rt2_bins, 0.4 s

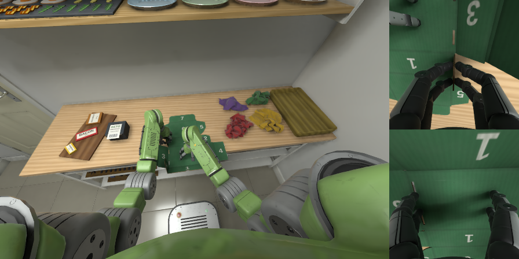R 439 -37 875, 1 0 -100, 0 100 0, 126, tips 18 -74 147, 18 74 147, -18 73 147, -18 -74 147. L 547 119 915, 7 -7 -100, 0 100 -7, 1, tips 19 9 146, 18 -9 148, -18 -9 147, -18 8 148. Base. Camera 99 -9 1659, 56 -7 -82, -13 -99 0

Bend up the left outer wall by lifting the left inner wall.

0 128 128 136 128 128 128 29 128 128 128 128 128 128 128 128 128 128 128 128 128 128 128 128 128 128 255 128 111 117 128 153 110 128 153 111 128 101 109 128 128 128
